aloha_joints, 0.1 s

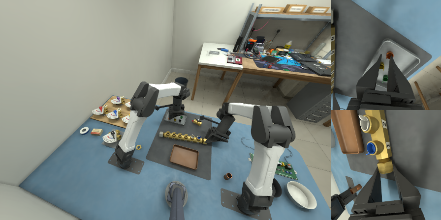R joints 17 33 96 78 68 99, 320 -113 26, -51 25 -83, 86 10 -50, 31. L joints 27 35 77 69 90 -43, 419 151 37, -1 0 -100, 94 34 -1, 20. Camera -83 24 645, 66 21 -72, 30 -95 0
[0.469, 0.619, 1.337, 1.198, 1.563, -0.755, 0.27, 0.288, 0.570, 1.667, 1.369, 1.180, 1.733, 0.42]

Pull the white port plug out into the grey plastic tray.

[0.496, 0.560, 1.326, 1.187, 1.561, -0.685, 0.27, 0.288, 0.570, 1.667, 1.369, 1.180, 1.733, 0.28]
